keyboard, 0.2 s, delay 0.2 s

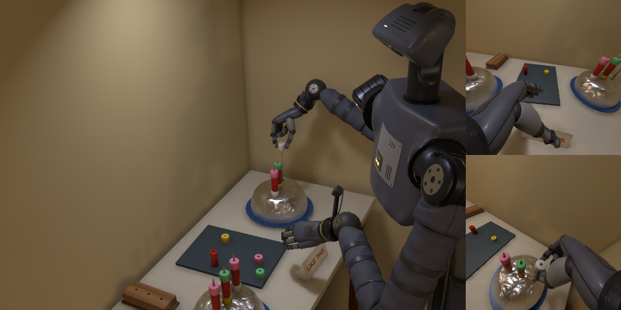R 107 871 1663, -12 91 -39, -95 0 30, 9, tips 16 29 124, 15 62 126, 6 44 68, -10 41 61, -22 40 55. L 147 981 1287, 7 75 66, 99 0 -11, 96, tips 15 12 123, 21 -106 124, 4 -106 125, -13 -107 122, -28 -104 102. Camera 1907, -3 48 88, 100 7 0

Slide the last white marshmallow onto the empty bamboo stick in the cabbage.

R> f5 w1 x9
